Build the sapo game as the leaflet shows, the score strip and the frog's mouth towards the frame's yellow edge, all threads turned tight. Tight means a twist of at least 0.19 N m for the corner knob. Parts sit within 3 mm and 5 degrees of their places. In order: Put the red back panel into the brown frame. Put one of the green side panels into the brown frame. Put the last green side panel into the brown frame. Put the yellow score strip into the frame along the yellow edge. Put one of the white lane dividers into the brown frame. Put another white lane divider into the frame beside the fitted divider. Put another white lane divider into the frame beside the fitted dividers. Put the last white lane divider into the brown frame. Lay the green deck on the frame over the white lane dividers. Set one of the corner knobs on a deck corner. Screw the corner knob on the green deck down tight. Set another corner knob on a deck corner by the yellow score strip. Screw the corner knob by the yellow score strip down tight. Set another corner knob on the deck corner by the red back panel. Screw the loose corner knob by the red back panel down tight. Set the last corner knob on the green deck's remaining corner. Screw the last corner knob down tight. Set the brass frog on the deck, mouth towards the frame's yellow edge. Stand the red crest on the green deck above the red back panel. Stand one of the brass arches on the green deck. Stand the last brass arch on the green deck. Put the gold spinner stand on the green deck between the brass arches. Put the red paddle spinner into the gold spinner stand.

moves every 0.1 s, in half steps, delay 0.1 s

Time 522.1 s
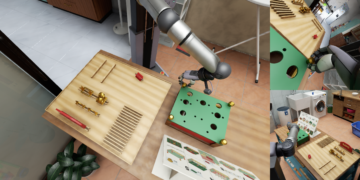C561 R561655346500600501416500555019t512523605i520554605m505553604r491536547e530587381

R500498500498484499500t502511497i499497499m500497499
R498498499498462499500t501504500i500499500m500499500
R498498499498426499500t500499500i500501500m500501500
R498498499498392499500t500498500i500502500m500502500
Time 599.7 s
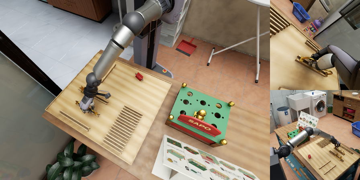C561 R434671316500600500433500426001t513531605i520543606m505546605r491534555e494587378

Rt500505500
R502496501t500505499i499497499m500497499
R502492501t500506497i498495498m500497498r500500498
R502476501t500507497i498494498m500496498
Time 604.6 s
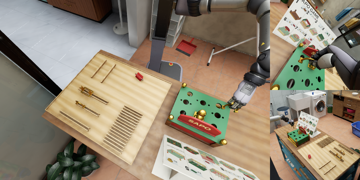C561 R597633304499600491435493424000t512535604i520540605m506541605r491535549e630581400

R502560505499498502500
R501538503
hold
hold
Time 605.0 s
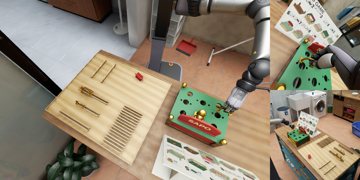C561 R598644305499600491436492424000t512535604i520540605m506541605r491535549e631586399

hold
hold
R499502504500504500500
R497506503504508501500
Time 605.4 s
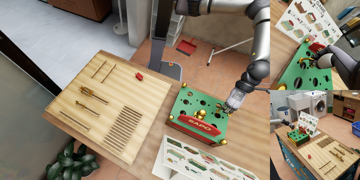C561 R598645305498600491436492424000t512535604i520540605m506541605r491535549e631586399

R495510502505512504500
R496510500505512504500
R496512500505512504500
R496512500505512504500
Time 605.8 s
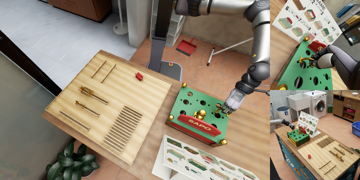C561 R597646305497600493432493427000t512535604i520540605m506541605r491535549e631589398

R496512500505512504500
R496512500505512504500
hold
hold
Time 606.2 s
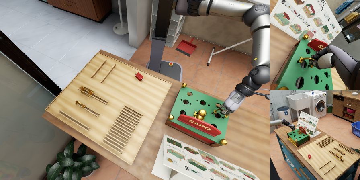C561 R597649304494600496428493431000t512535604i520540605m506541605r491535549e631594396

hold
hold
hold
R499500502
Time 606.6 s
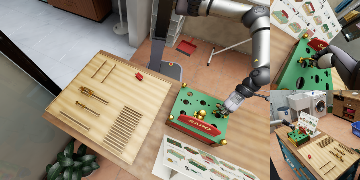C561 R597649305493600497426493433000t512535604i520540605m506541605r491535549e631595396

R499504502
R499510502
R499514502
R499512502
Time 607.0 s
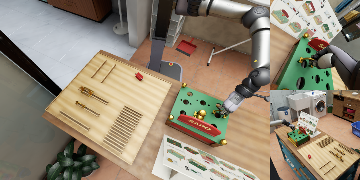C561 R597650304493600497426493433000t512535604i520540605m506541605r491535549e630595396

hold
hold
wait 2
R499506502502500501500
R499514502
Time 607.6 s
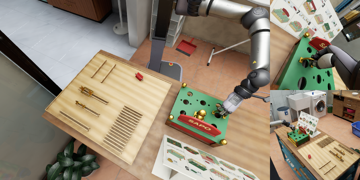C561 R597652304493600497426493433000t512535604i520540605m506541605r491535549e630596395

R499514504
hold
hold
hold
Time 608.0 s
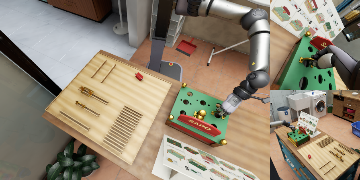C561 R596654304493600498427494433000t512535604i520540605m506541605r491535549e630597395

hold
Rt500505499i499497499m499498499
Rt500502500i500499500m500499500
R499498502t500499500i500501500m500501500
Rt500498500i500502500m500502500
Rt500497500i500504500m500504500
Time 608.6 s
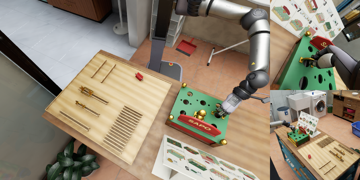C561 R596654305493600498426494433000t512534605i521541605m506542605r491535549e630597395

Rt500496499i500502499m500505500
Rt501488499i501519500m500513500r500499503
Rt500490500i501516500r500499504
Rt500494500i500512500r500499504
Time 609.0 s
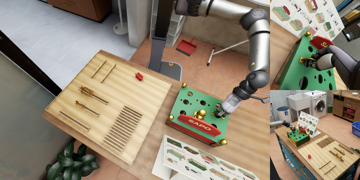C561 R596654305493600498426494433006t512528604i520545605m506548605r491535550e630597395

Rr500499503
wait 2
Rr500500501
hold
R499496502
hold
R499494502
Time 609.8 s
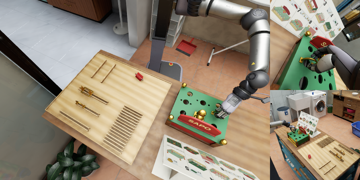C561 R596654304493600498426494433022t512522604i520557605m506556605r491534555e630597395

R499480502e501500503
R499462502
R501436503
R501414503
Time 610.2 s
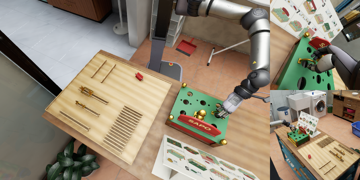C561 R596651304493600498426493433022t512522604i520557605m506556605r491534555e630597395

R501402503
R499400502
R499414502
R499432502
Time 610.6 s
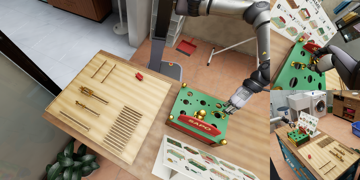C561 R597637304493600498426493433022t512522604i520557605m506556605r491534555e630590396

R499456502
hold
hold
hold
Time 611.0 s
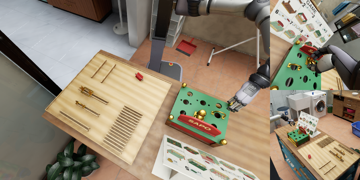C561 R596630304493600498426493433022t512522604i520557605m506556605r491534555e629586397

hold
hold
B493499493
B482497480
B469494465
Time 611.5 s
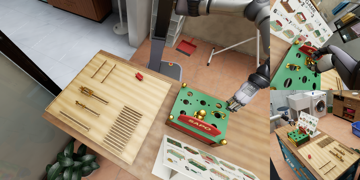C561 R594630304492600498426493434022t512522604i520557605m506556605r491534555e627586396

R486496503 B458493452
B448492441
B441491432
B436491427
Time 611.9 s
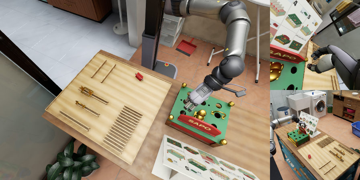C561 R546630305493600499416493445022t512522604i520557605m506556605r491534555e598586392

B434491426
B436492427
B441492432
B448492440
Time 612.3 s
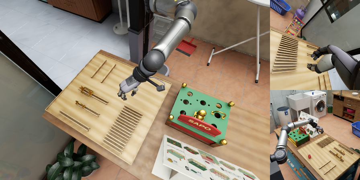C561 R481630320493600501407494464022t512522604i520557605m506556605r491534555e551586393

B457493450
B468495463
B480497477
hold
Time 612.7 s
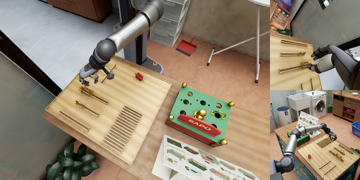C561 R442630336493600501403494477022t512522604i520557605m506556605r491534555e518586400

hold
hold
hold
hold
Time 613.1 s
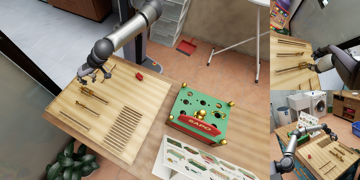C561 R442630336493600502403493478022t512522604i520557605m506556605r491534555e515586401

hold
hold
hold
R490510498500492500500t500501500m500499500
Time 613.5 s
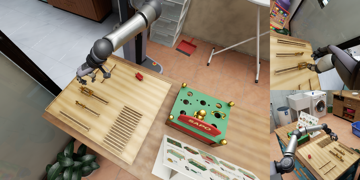C561 R441630336493600502403493478022t512522604i520557605m506556605r491534555e514586401

R474524494501484498500t501505499i499498500m500497499r500500499
R452542490500472496500t500501500i500499500m500499500r501500500
R437556484500462496500t500503500i500499500m500499500
R427568482500456494500t500498500m500501500r500500501
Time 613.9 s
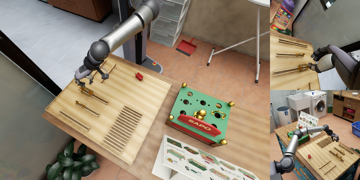C561 R437634335494600502405495469018t513525604i520555605m506555605r492534555e512586400

R423572478500452494500m500501500
R421574478500450494500t500498500
R421576478500450496500
R423578478498452495500
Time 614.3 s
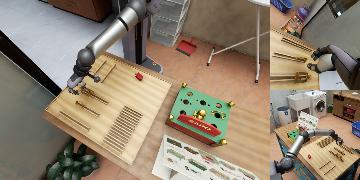C561 R425645331497600502416499446020t513523604i520555605m506556605r492534556e497585399

R428580481498454495500
R445574487498466495500
R466564493499478497500
R484542498
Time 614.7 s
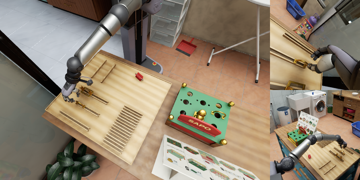C561 R414658328500600501430501428020t513523604i520555605m506556605r492534556e478591400

hold
hold
hold
R501500503
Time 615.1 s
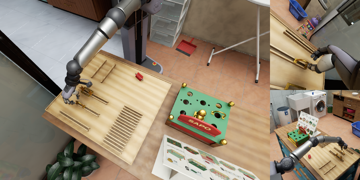C561 R413662328500600501432501426020t513523604i520555605m506556605r492534556e473595401

hold
R504502501
R506516500
R511532500
R511544500
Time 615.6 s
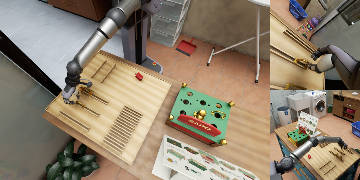C561 R413663328500600501432501426020t513523604i520555605m506556605r492534556e473596400

R508546501
R504532501
R501518503
hold
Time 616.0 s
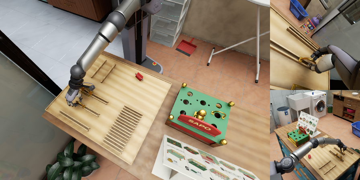C561 R414670327500600501432501426020t513523604i520555605m506556605r492534556e473600400

hold
hold
hold
Rt500504500i500496500m500496500
hold
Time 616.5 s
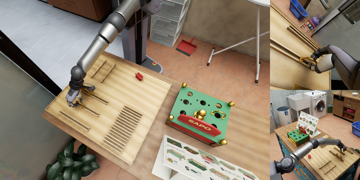C561 R414671327500600501432501426020t513523604i520555605m506556605r492534556e473601400

Ri500496500m500495500
Rt500503500i500496500m500495500
Rt500503500i500496500m500495500
Ri500496500m500495500
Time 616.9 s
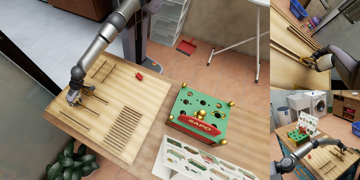C561 R414671327500600501432501426010t513528604i520550605m506549605r492534556e473601400

Rt500503500i500495500m500495500
Rt500503500i500495500m500495500
Rt500503500i500495500
Rt500503500
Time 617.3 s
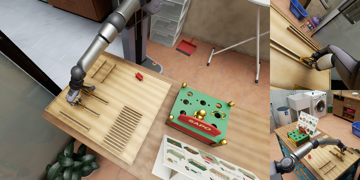C561 R414671327500600501432501426000t513531604i520544605m506543605r492534556e473601400

Rt500503500
R503496503t500504500
R503486503
R503468503t500502499i499498499m500498499r500500499
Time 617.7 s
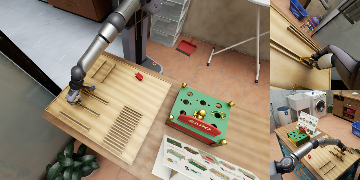C561 R414671327500600501432501426000t513534604i520542605m506542605r492534556e473601400

R508444501t500505498i499496499m499496499r500500498
R516420502497502501500r500500497
R531400503497506501500
R548390504497512501500r500500498e570426497
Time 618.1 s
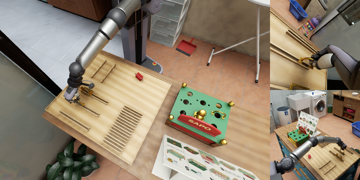C561 R415664327500600501432501426000t513534604i520542605m505541605r492534554e474596400

R564388506497516501500r500500498e587430497
R575388506497518501500r500500498e597438499
R580390505497520501500r500501498
R582390504497520501500
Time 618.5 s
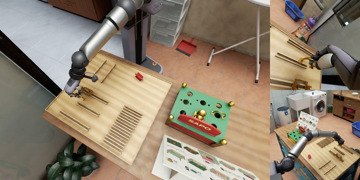C561 R425646327499600499427499432000t513534604i520541605m505541605r492534551e486584400

R582392504497520501500r500501499
R580396505497520501500
R569410505497518501500
R556428505497514501500
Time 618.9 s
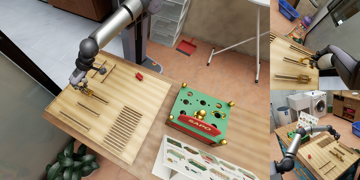C561 R437630328499600497420497441000t513534604i520541605m505541605r492535550e501577402

R537450504
R523472502500506500500
hold
R504494501
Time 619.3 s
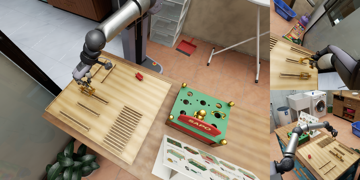C561 R443622328498600496417496445000t513534604i520541605m505541605r492535550e508574404

R501496503500500500500
hold
hold
B500500503
B500498513
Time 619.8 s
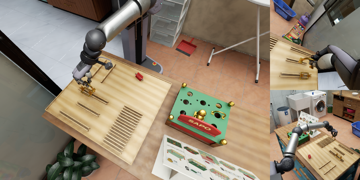C561 R443622328498600497416497445000t513534604i520541605m505541605r492535550e508574404

B501496528
B501493543
B501492556
B501490566
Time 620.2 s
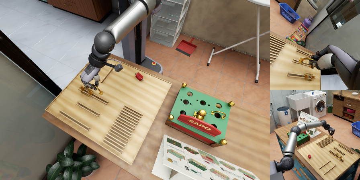C561 R455622322499600496421497439000t513534604i520541605m505541605r492535550e515574402

B501490572
B502489575
B502489574
B501489570
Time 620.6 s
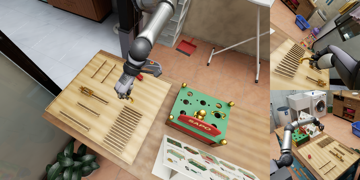C561 R492622311499600496435497424000t513534604i520541605m505541605r492535550e533574402

B501491563
B501492554
B501494541
B500496527
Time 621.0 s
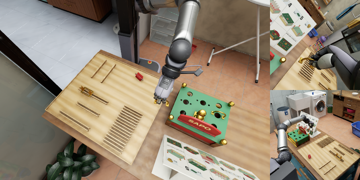C561 R526622307500600496450497414000t513534604i520541605m505541605r492535550e550574404

hold
hold
hold
R515498512498504499500 B500500501
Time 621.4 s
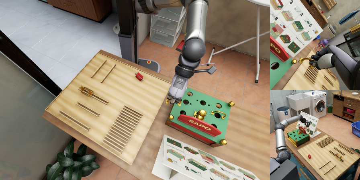C561 R535622307500600496454497411000t513534604i520541605m505541605r492535550e555574405

R534500522498510499500
R562504539497516501500
R581510551496522500500
R595522560496526500500
